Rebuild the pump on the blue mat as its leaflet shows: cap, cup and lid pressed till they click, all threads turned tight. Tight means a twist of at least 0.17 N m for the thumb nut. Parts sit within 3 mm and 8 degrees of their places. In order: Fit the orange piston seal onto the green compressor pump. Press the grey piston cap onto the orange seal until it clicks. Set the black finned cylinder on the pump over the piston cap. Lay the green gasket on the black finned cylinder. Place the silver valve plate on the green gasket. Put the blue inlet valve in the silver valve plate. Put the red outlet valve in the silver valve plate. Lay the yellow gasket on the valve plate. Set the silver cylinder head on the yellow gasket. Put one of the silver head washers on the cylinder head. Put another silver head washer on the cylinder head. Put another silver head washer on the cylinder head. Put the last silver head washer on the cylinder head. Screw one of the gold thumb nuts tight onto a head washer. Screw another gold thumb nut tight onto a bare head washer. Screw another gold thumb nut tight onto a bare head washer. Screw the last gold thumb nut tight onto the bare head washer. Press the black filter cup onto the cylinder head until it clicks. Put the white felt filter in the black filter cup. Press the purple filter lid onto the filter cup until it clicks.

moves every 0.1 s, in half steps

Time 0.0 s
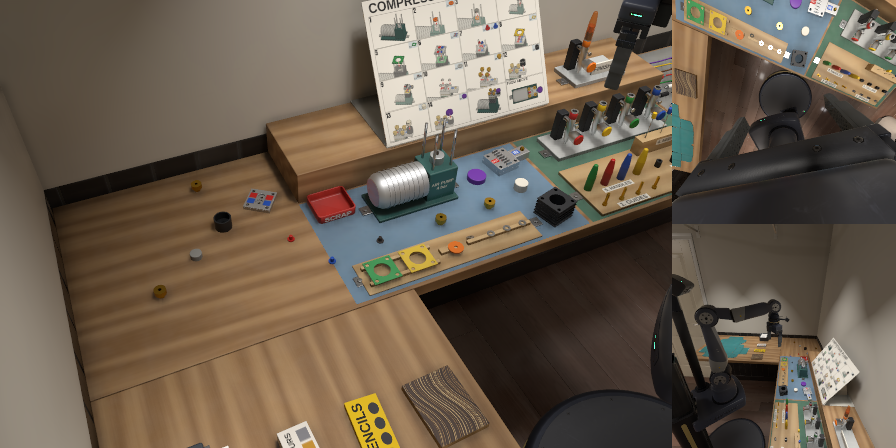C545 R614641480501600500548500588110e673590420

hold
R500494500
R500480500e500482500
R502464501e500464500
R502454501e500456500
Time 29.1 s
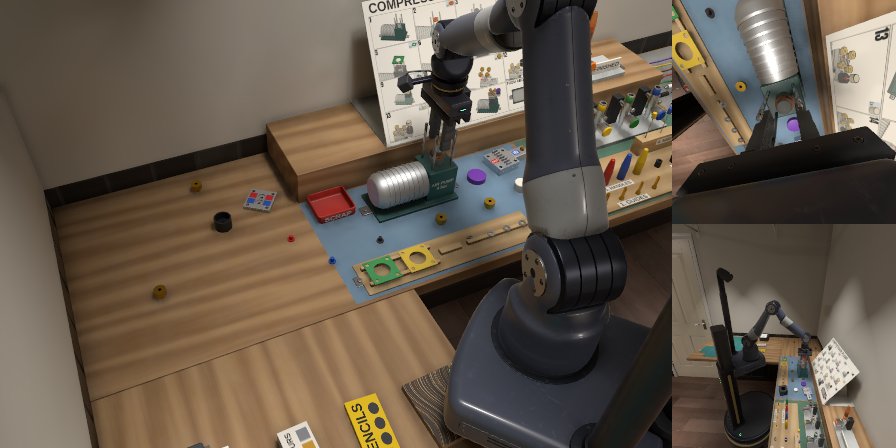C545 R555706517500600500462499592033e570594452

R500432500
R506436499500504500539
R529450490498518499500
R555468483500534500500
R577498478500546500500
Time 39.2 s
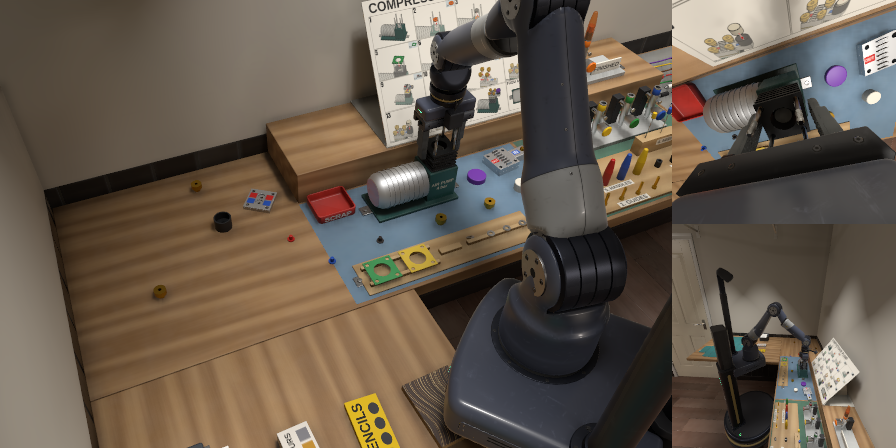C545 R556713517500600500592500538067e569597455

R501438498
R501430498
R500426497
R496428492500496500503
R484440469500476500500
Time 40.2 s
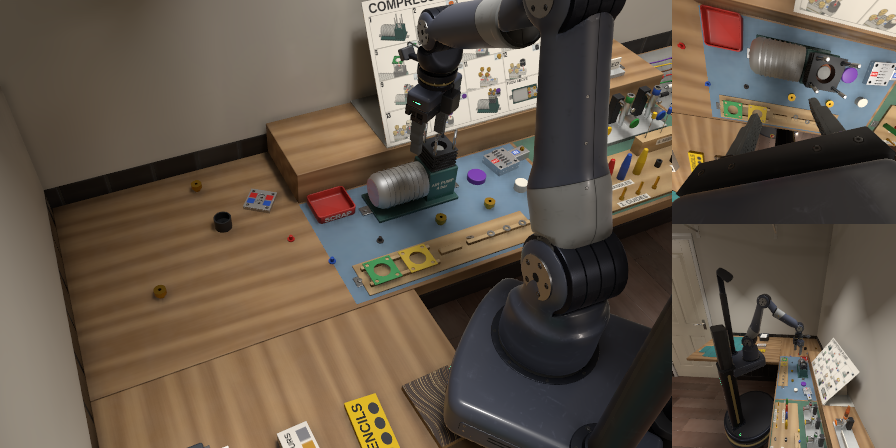C545 R546692499500600500564500577070e569584433

R455560416498438499500
R458562419500440500500
R458564419499438502500
R459564420499440502500
R458566419500440500500
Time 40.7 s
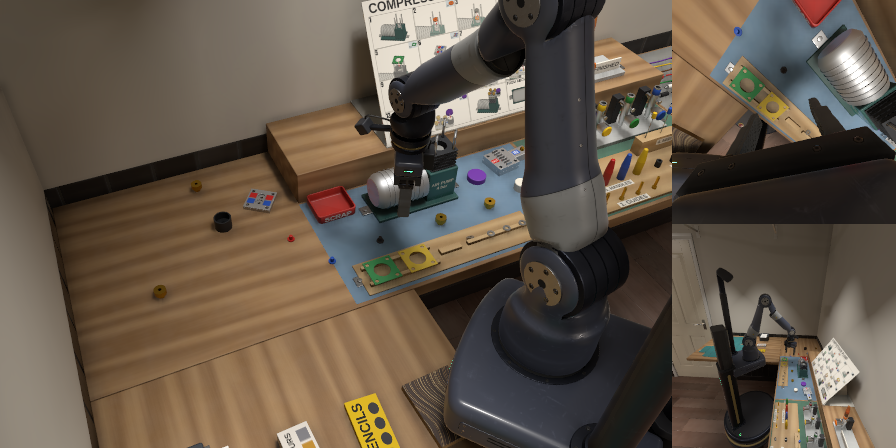C545 R532711474500600500504500600070e561585431

R460564423500442500500
R463568431500448500500
R470568445499458502500
R484558466499476502500
R496544486500490500500
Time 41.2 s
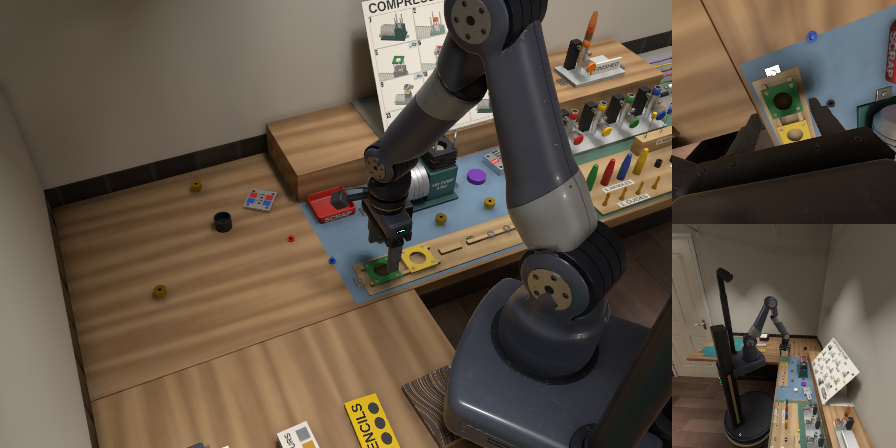C545 R523729458500600500463500593070e546592435

R500524497
R500508500
hold
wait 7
R502500501
hold
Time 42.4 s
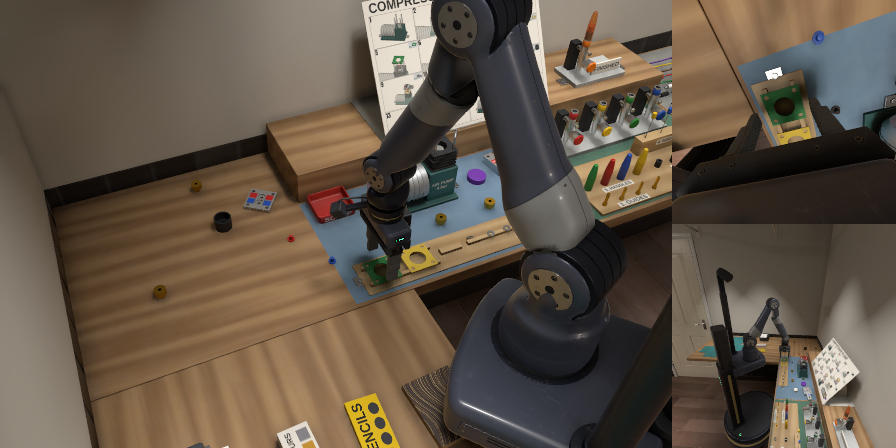C545 R523732458501600500462500592070e544594437

hold
hold
R503510500
R504522501
R504528501
R502524501
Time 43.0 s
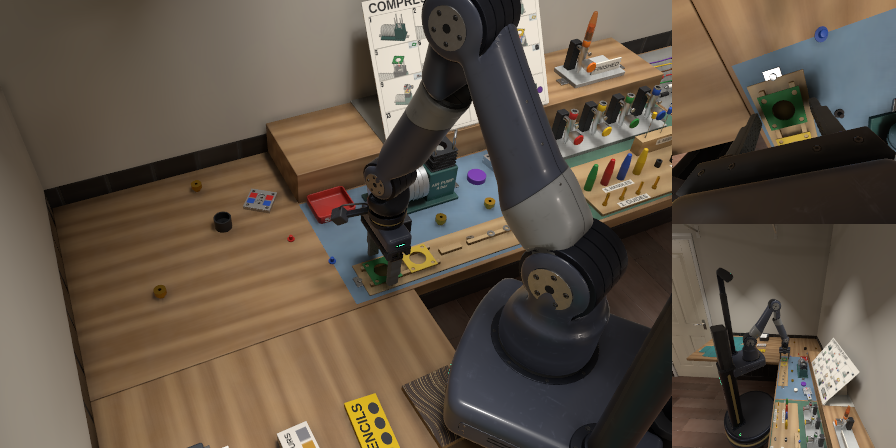C545 R524737458501600500462500592070e542596440

R502514501
hold
hold
R501498498499500502491
hold
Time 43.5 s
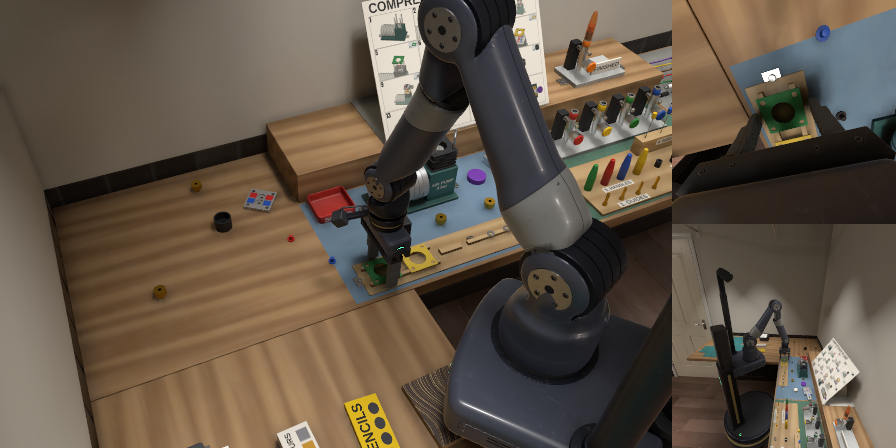C545 R524738458500600500462500592065e541598441

R501500498500500500500
R501500498500500500491
hold
R502498501500500500491
hold
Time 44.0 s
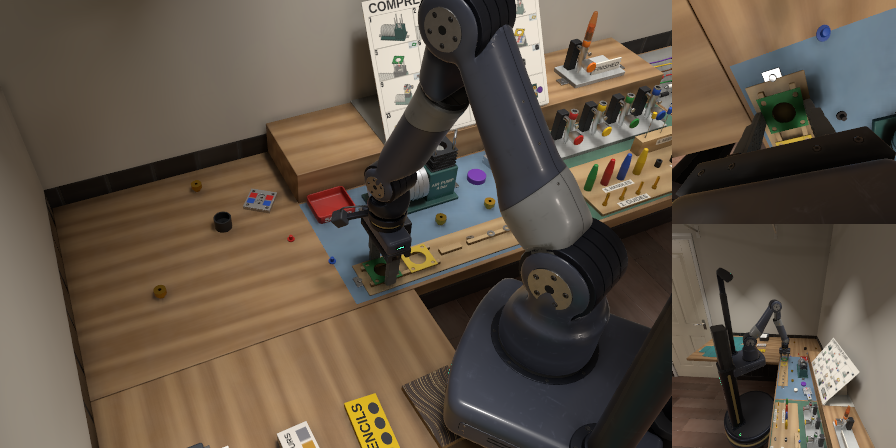C545 R524738458500600500462500592057e541598441

hold
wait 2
R501482498
R502462501500502500500
R508442512500510500500
R517432527500520500500
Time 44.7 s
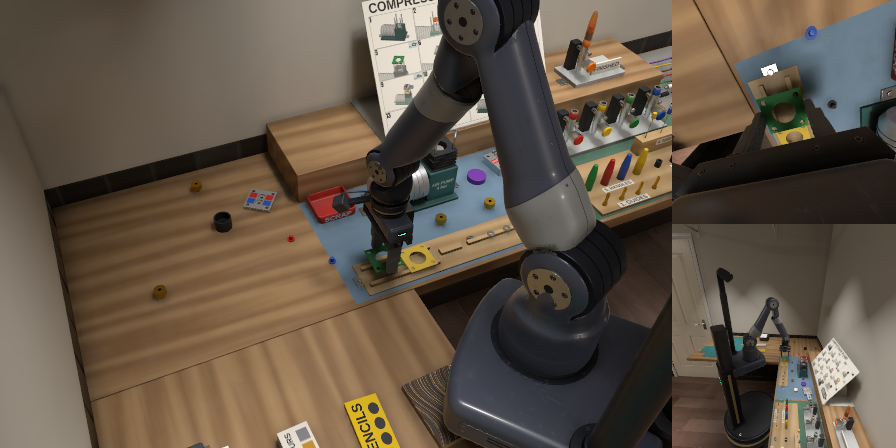C545 R525728460500600500467500594057e546593437

R525428546500534500500
R532432562500546500500
R538434570500554500500
R540434571500556500500
R538434570500554500500
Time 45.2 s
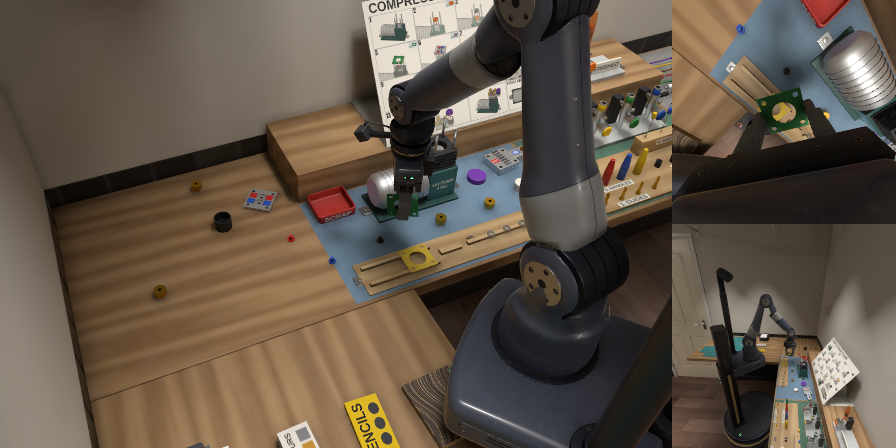C545 R534710477499600500512500599057e561586432

R537434572501554498500
R539436573501556498500
R539440573498556499500
R539442576500556500500
R540446577500558500500
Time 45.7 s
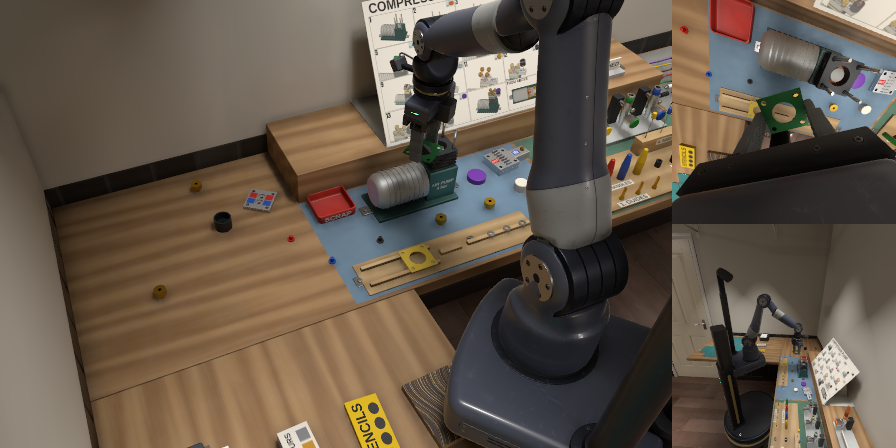C545 R545693498500600500560500580057e568584433

R544454582500562500500
R545468584500564500500
R539498576501558498500
R532526559501546498500
R519538536500528500500
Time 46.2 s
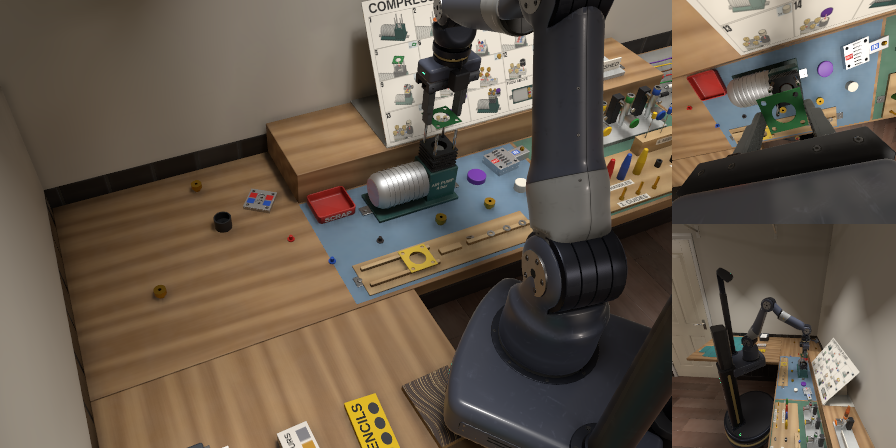C545 R554691516500600500591500542057e571589444

R509536515
R502522501
R500506497501500498500
hold
hold
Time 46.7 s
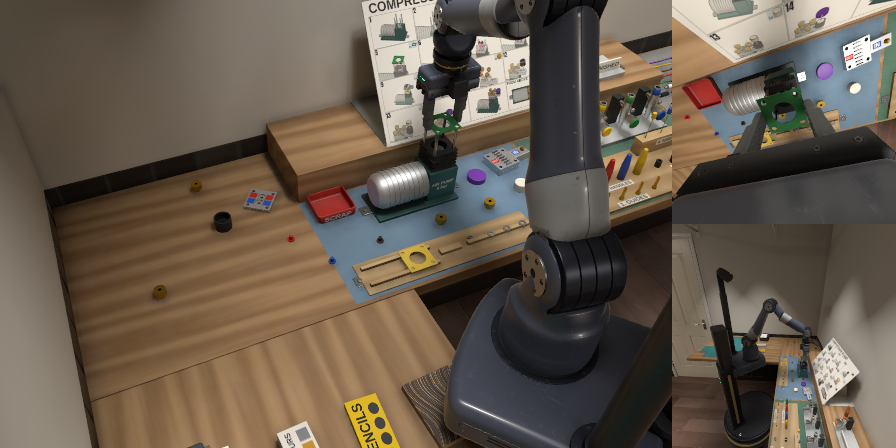C545 R555696518500600500593500538057e570591448

hold
hold
R500500497
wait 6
R500500497
R500502497
R500504497
R501508498
R501508498
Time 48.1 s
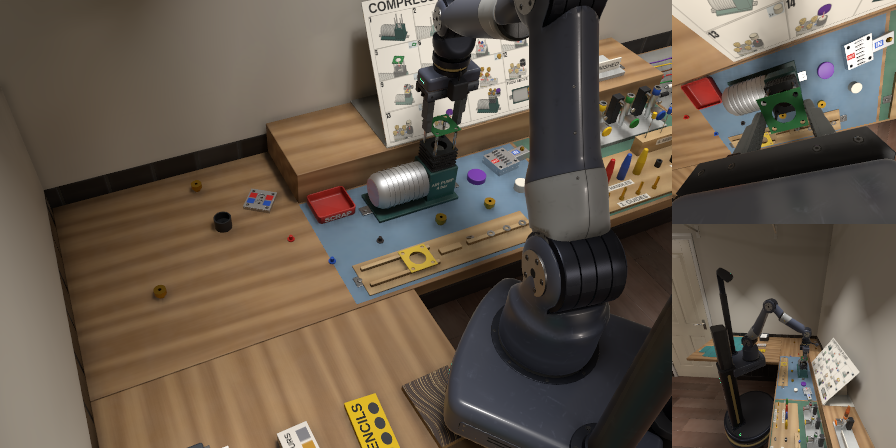C545 R555697517500600500593500538057e570592448

R500508500
hold
hold
R501498498
hold
R501502498
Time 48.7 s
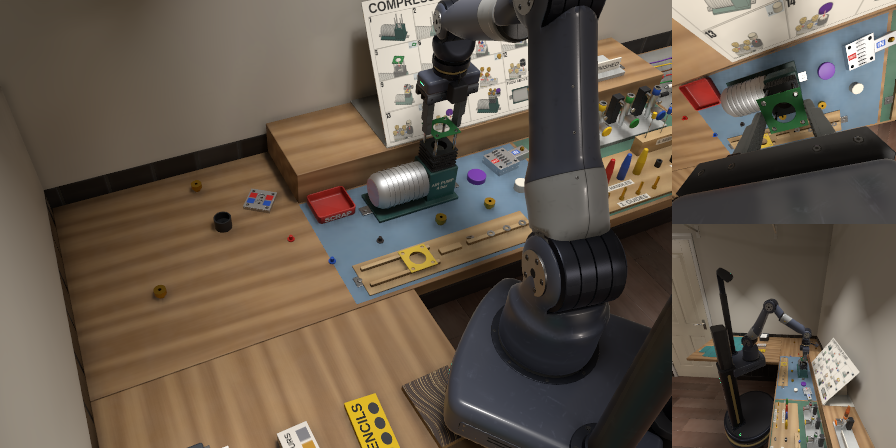C545 R555698517500600500593500538057e570592448

R500514500
R500526500
R501538498
R501542498
R501532498
